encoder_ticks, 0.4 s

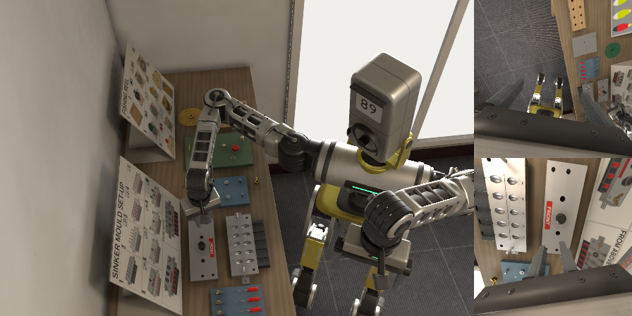R joints 84 113 -88 128 -91 86 148, 234 -448 921, 0 -1 -100, 74 -68 0, 26. L joints 144 -4 -125 36 -30 115 -144, 446 42 1303, 0 0 -100, 0 -100 0, 110. Torso joints 389. Base. Camera 935 -6 2166, -60 -27 -76, -38 93 -3
3000,3332,1043,3509,1013,3021,3735,26,3681,2003,629,2458,1704,3354,415,110,389,0,0,2048

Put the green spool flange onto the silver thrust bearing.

3000,3334,1043,3509,1013,3020,3733,26,3679,1999,629,2452,1704,3357,414,110,389,-5,0,2137
